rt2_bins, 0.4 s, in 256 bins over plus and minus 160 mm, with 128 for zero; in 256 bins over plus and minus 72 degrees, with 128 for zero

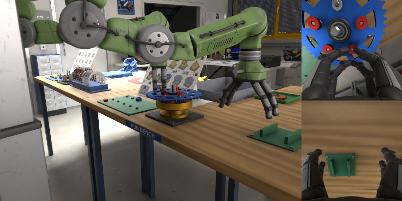R 458 -402 961, 0 -1 -100, 16 99 0, 126, tips 19 -81 143, 18 80 143, -18 81 143, -18 -81 143. L 454 -44 982, 1 -1 -100, -72 -69 0, 10, tips 19 12 144, 18 -14 145, -18 -5 145, -18 4 145. Base. Camera -272 -695 1183, 70 67 -25, 69 -72 -3

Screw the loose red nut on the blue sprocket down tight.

0 128 128 128 128 128 128 0 128 128 128 128 128 128 128 128 128 128 128 128 133 131 127 128 128 83 255 128 128 128 128 128 128 128 128 128 128 128 128 128 128 128
